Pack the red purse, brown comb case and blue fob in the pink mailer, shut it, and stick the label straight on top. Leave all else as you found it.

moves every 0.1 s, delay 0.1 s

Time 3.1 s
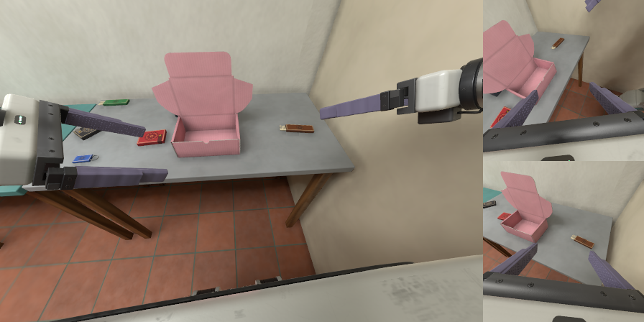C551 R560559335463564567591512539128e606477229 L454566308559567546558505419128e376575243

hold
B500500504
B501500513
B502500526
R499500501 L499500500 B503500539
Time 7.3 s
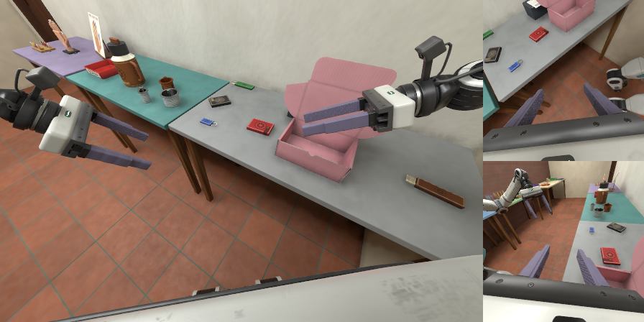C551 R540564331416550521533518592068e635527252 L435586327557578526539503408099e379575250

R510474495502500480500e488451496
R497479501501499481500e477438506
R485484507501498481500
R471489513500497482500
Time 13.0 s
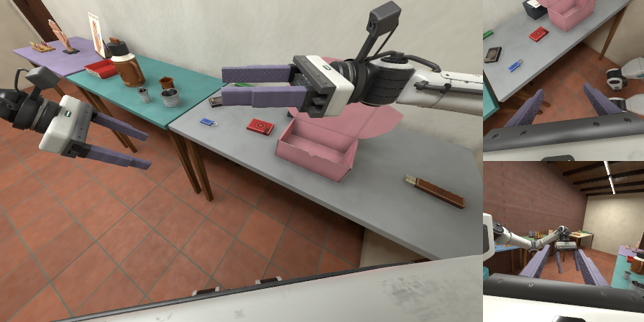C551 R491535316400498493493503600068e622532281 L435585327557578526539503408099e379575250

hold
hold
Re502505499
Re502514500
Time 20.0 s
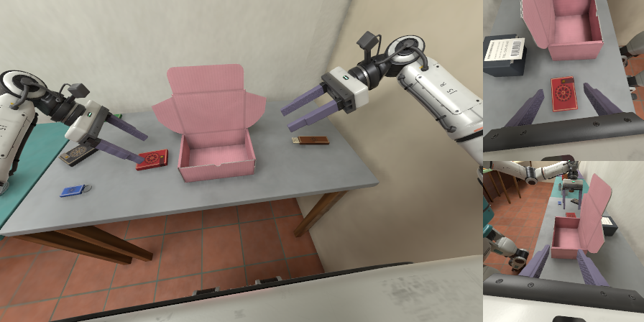C551 R535578349421561493494504600068e615558288 L417604346553584514526500403099e386570265

R543529527502502484500
R544527528502502484500
R543526529502502485500
R543525530502502486500
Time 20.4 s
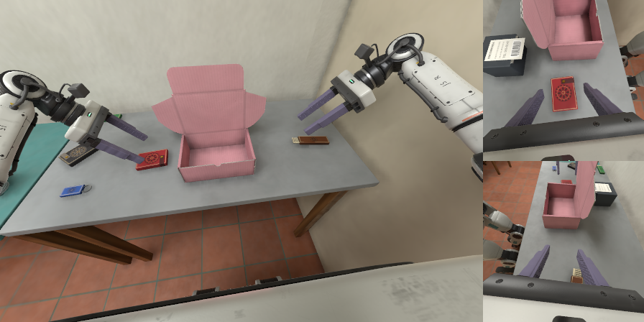C551 R554590361437577496497502600068e611555293 L417604346553584514526500404099e386570265

R542523531502501486500
R539522530502500487500
R528521523502500489500
R517519515501500491500
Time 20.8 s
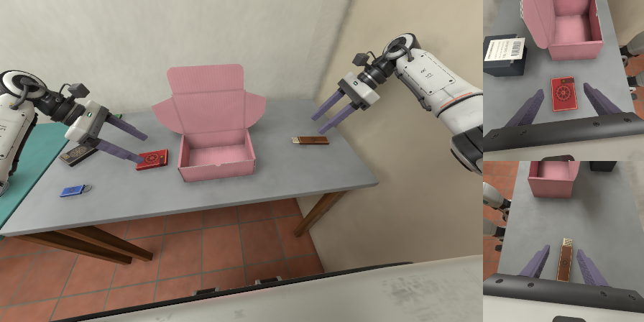C551 R571600373452588498498501600068e602550300 L417604346553584514526500404099e386570265

R508512508 L500500500
R502504504501501498500
hold
hold
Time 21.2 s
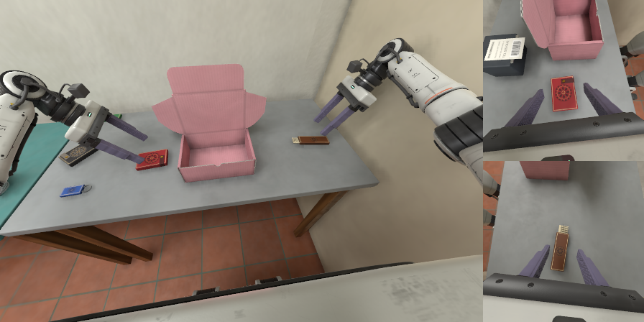C551 R574604376458591499498500600068e599550302 L417604346553584514526500404099e386570265

hold
hold
R499500500
R499500501
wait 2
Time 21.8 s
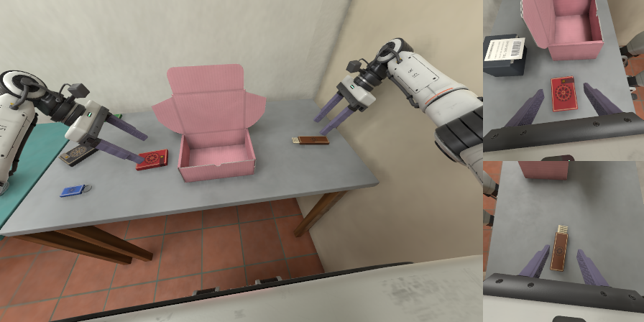C551 R574604376458591499499500600068e599550302 L417604346553584514526500404099e386570265

hold
R497510499 L502510501
R495520497 L504520502500501500500
R494527496 L506526503
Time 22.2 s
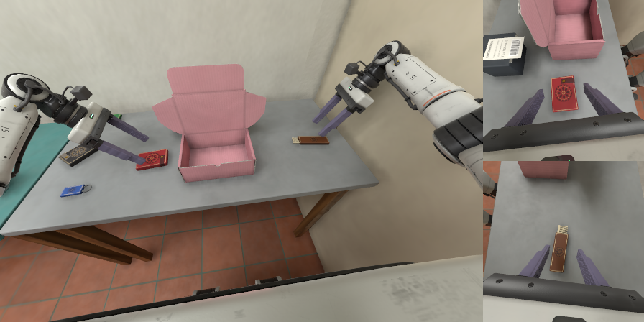C551 R573609376458591499499500600068e600552301 L418609347553584514526500403099e387572265

R494527497500501500500 L506526504
R494523497 L505523503500501500500
R496516498 L504516502
R499508499 L502508501
